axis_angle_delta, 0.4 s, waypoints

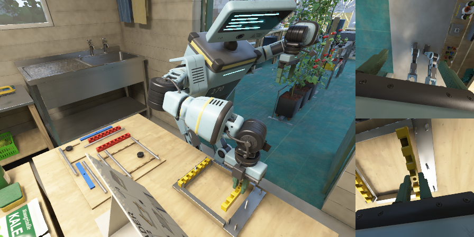R 566 -415 91, -1 0 -100, 99 16 -1, 17. L 352 175 275, 0 0 -100, 0 -100 0, 110. Base. Camera 782 -807 597, -70 50 -51, 59 81 -2

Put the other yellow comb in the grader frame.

right position: 2.5 0.4 -0.1; rotation: -0.93 -0.34 -0.13 0.7; gripper: 0.8
left position: 0.0 0.0 0.0
base: 0.0 0.0 0.0
